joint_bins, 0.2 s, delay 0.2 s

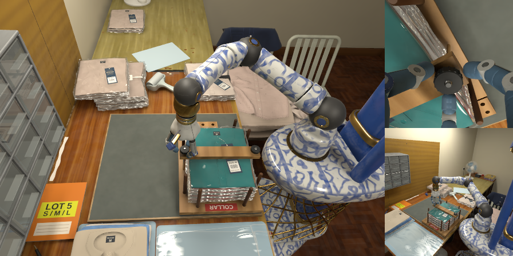R joints 45 71 94 95 110 -93 -65, 539 30 164, 0 0 -100, 45 -90 0, 38, tips 0 -27 147, 23 13 146, -23 14 147. Torso joints 494. Base. Camera 609 549 856, -12 -66 -74, -99 11 5

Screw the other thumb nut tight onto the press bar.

127 137 136 129 120 120 44 68 128 128 128 128 128 128 128 128 128 129 128 128 128
